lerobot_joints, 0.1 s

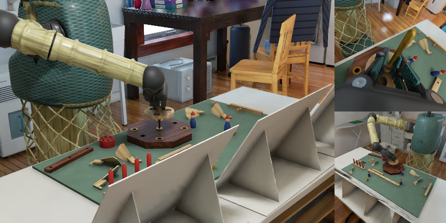R joints 115 47 52 103 -20 -66 -100, 646 -128 139, -44 66 -61, 83 56 0, 17. Torso joints 570. Base. Camera 1743 -1377 702, -61 72 -34, 77 64 -2
{"j1.pos": 114.8, "j2.pos": 47.3, "j3.pos": 51.7, "j4.pos": 102.9, "j5.pos": -20.1, "j6.pos": -66.4, "j7.pos": -100.4, "grip.pos": 15, "t1.pos": 570.3, "forward.pos": 0.0, "left.pos": 0.0, "turn_left.pos": 0.0}

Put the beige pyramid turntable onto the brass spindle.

{"j1.pos": 113.0, "j2.pos": 47.0, "j3.pos": 51.1, "j4.pos": 102.7, "j5.pos": -20.8, "j6.pos": -64.9, "j7.pos": -101.7, "grip.pos": 0, "t1.pos": 570.3, "forward.pos": -0.2, "left.pos": 0.0, "turn_left.pos": 0.0}
